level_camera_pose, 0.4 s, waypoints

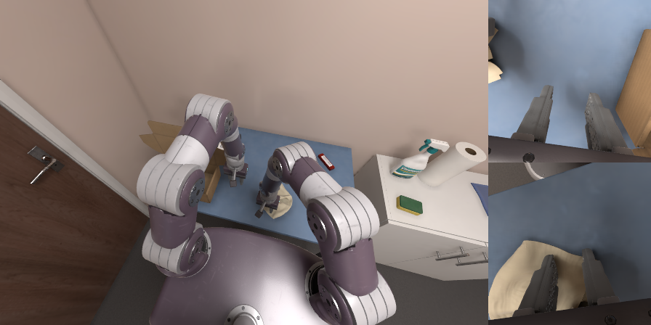R 111 861 323, 6 100 -2, -94 7 33, 31. L -34 752 418, 0 100 0, -97 0 26, 40. Base. Camera 1676, 0 82 57, 100 0 0
R528715331506600498406507533031 L491688354500600500403500526040 B500500500

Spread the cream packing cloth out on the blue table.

R529716330506600497406507533019
